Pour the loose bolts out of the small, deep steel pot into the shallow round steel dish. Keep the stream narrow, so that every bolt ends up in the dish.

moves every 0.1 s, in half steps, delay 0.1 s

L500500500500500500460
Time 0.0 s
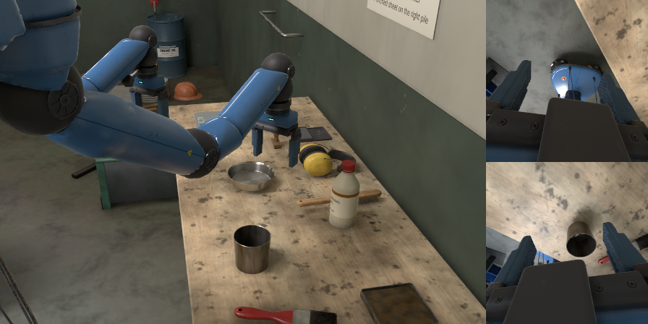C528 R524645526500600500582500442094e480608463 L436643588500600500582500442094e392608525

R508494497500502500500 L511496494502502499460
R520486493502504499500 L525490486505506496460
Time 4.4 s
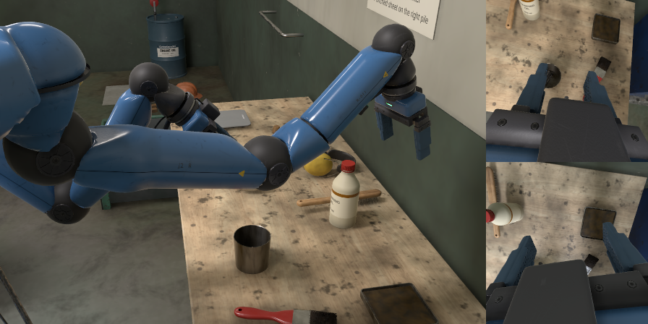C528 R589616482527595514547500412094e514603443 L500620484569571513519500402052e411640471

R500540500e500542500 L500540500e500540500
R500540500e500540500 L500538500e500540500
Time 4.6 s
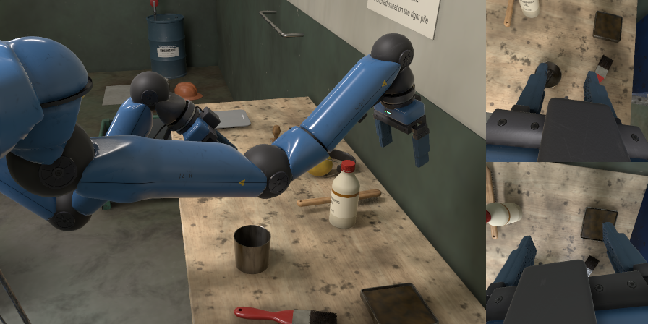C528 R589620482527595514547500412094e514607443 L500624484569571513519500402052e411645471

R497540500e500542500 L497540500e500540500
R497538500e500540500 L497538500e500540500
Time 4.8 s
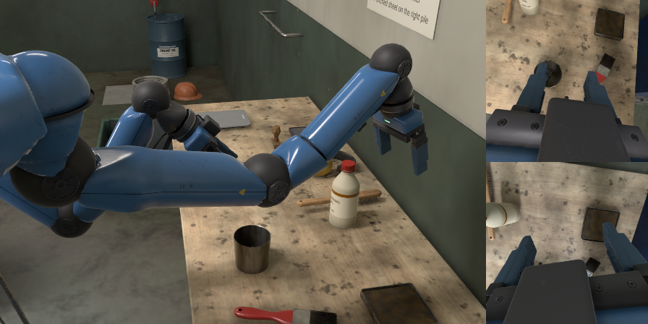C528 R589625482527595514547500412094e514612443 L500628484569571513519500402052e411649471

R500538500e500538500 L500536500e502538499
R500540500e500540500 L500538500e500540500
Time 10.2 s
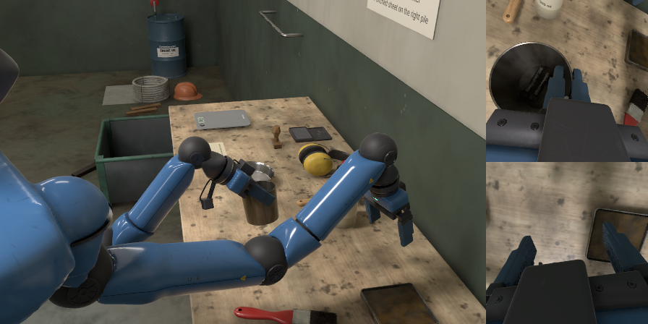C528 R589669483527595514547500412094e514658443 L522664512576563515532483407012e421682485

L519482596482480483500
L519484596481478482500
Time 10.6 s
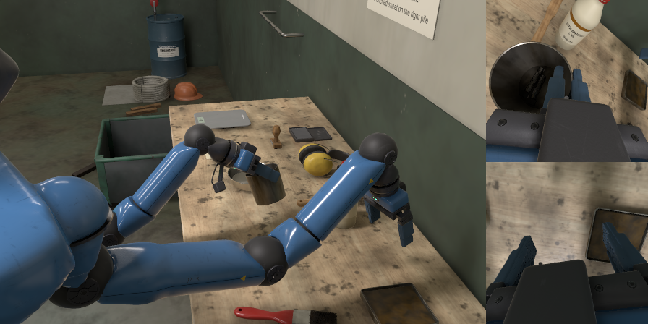C528 R589669482527595514547500412094e514658443 L526661534582554518542464417012e420678496

L517492597483480480500
L516494598480478480500
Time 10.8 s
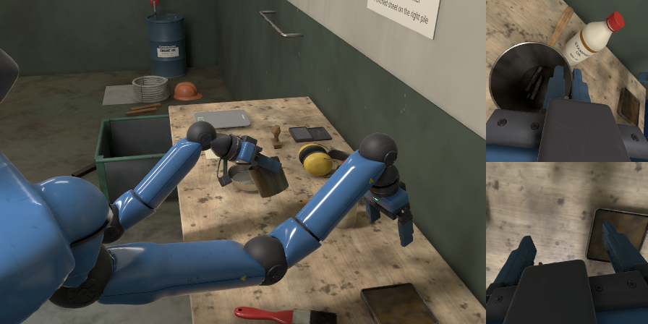C528 R589669482527595514547500412094e514658443 L528660545584550521545456423012e420676500

L516500598480478480500
L515502596481478482500
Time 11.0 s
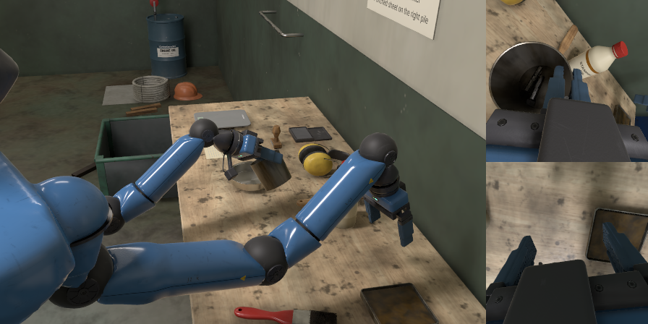C528 R589669482527595514547500412094e514658443 L530660556586545524548446430012e419673505

L513504595481478482500
L511510589481480482500
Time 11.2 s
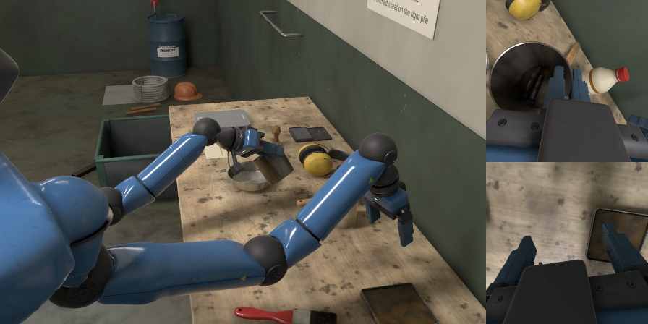C528 R589669483527595514547500412094e514658443 L532661567587541528549438439012e419669509

L510512580482482483500
L505510561486486488500
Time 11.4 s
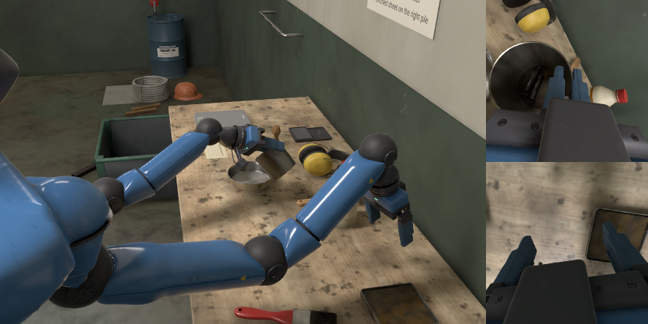C528 R589669483527595514547500412094e514658443 L533662577587537532549430447012e419664513

L503508538492490493500
L502504516
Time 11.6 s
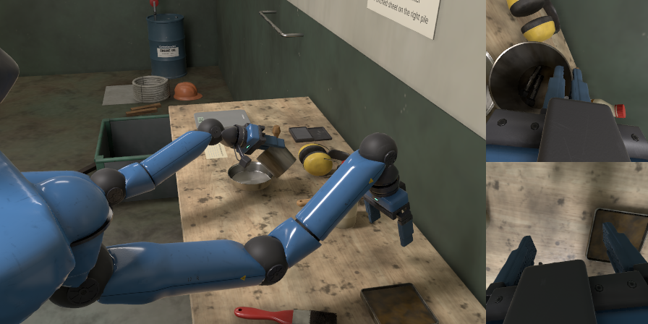C528 R589669483527595514547500412094e514658443 L533663583587535534548426453012e419659516

hold
L499498498499500498500
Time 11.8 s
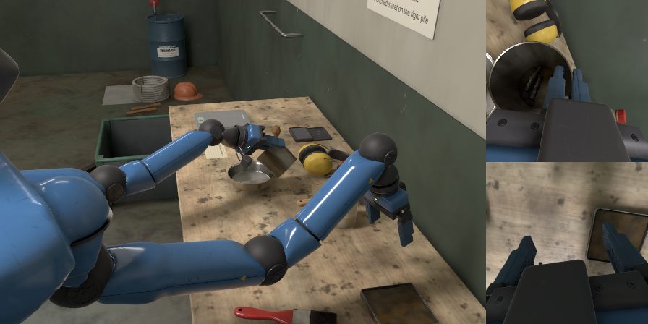C528 R589669483527595514547500412094e514658443 L534664584587535535548426454012e419657517

hold
hold
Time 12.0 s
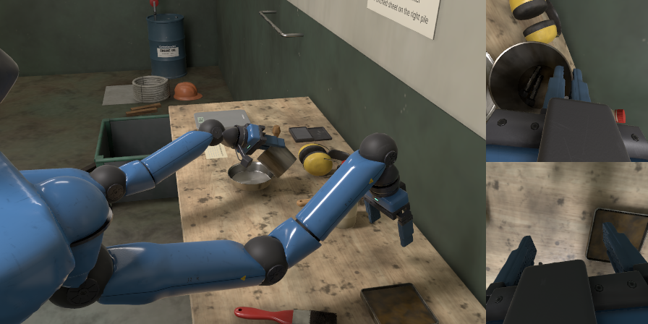C528 R589669482527595514547500412094e514658443 L534664584587534535548425454012e419657517

L498498501495498496500
L495498504487494490500
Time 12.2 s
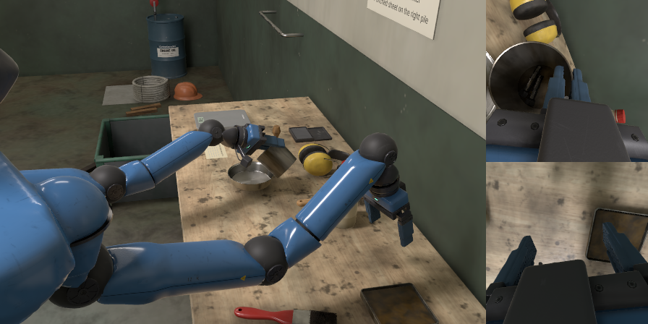C528 R589669483527595514547500412094e514658443 L534664584587534535548425455012e419657517

L490498507481492484500
L488500511476490481500
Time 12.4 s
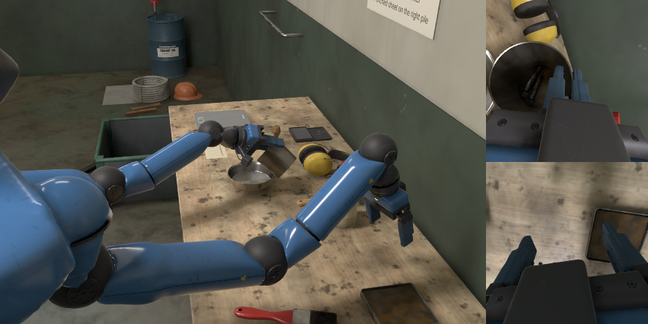C528 R589669482527595514547500412094e514658443 L533664585588532535545420461012e419658517

L488502514474490479500
L485504514474492479500
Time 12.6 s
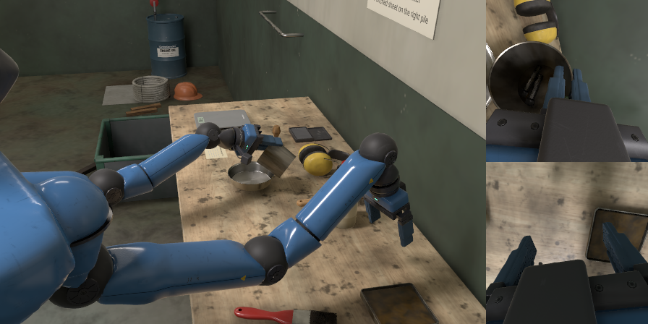C528 R589669482527595514547500412094e514658443 L532664587589529536540413471012e418660517

L484504515473492480500
L484508515473492480500
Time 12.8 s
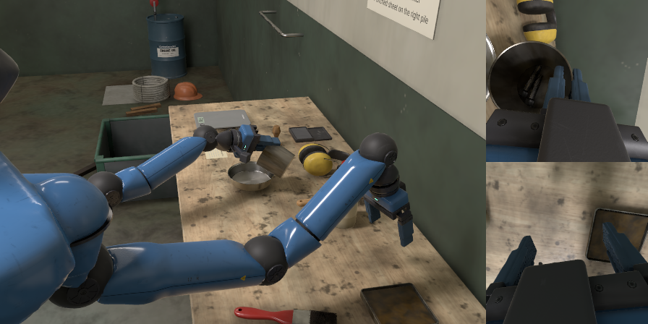C528 R589669483527595514547500412094e514658443 L530665588590525536534408481012e416662518

L485508514473492478500
L484510515472492479500
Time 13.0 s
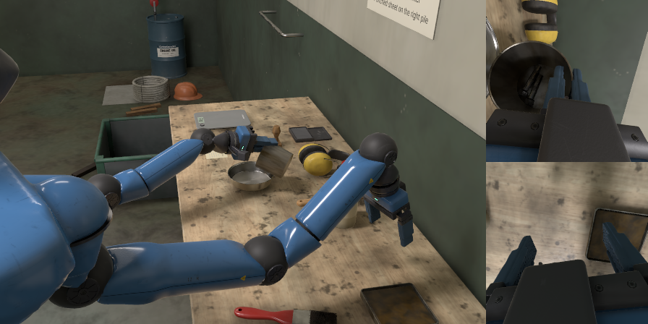C528 R589669482527595514547500412094e514658443 L528666590591522536527404492012e415664518

L482512516473494480500
L484510515474494479500
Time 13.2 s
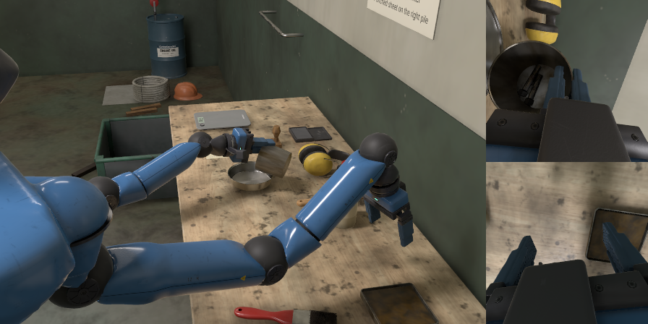C528 R589669482527595514547500412094e514658443 L527668592591519536519402503012e413666518

L484510512476494481500
L486510511478496484500
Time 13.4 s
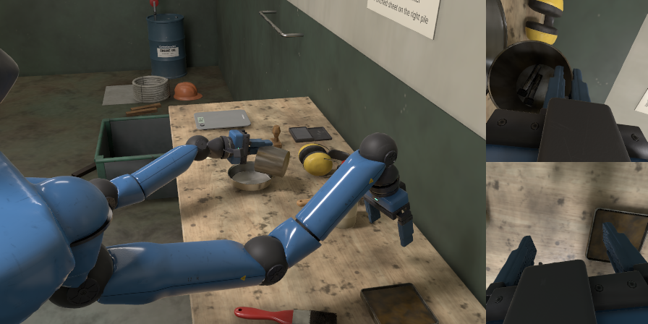C528 R589669483527595514547500412094e514658443 L525669593592515537511401513012e412668519

L487506510479498486500
L487506510480498487500
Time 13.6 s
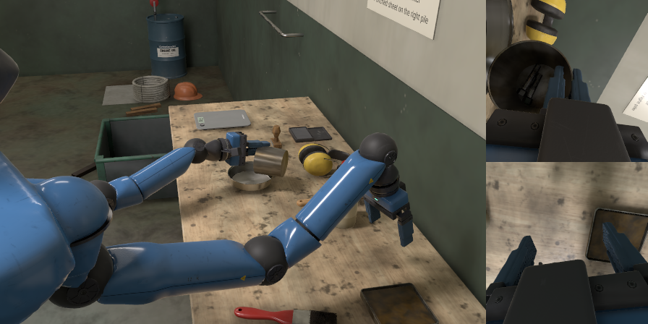C528 R589669483527595514547500412094e514658443 L524670595592513537505402521012e411670519

L487504510482498486500
L489502508482498486500
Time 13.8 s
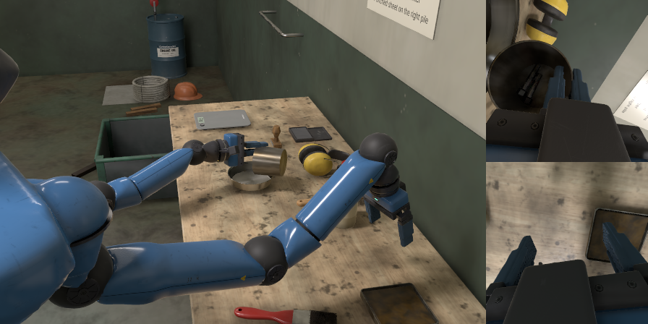C528 R589669482527595514547500412094e514658443 L522671596592511537500404529012e410670520

L489504508482498486500
L489504508482498486500
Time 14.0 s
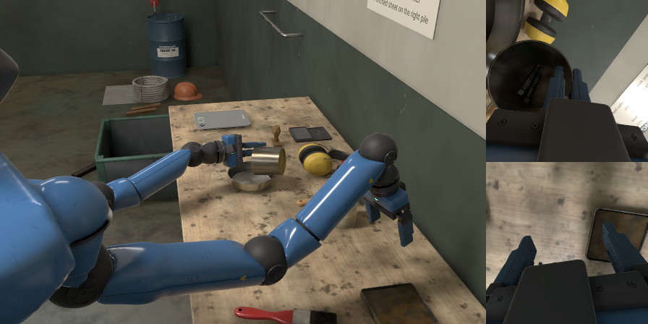C528 R589669483527595514547500412094e514658443 L521672597593508537495407535012e409671520

L488504507482498486500
L488502507483498488500
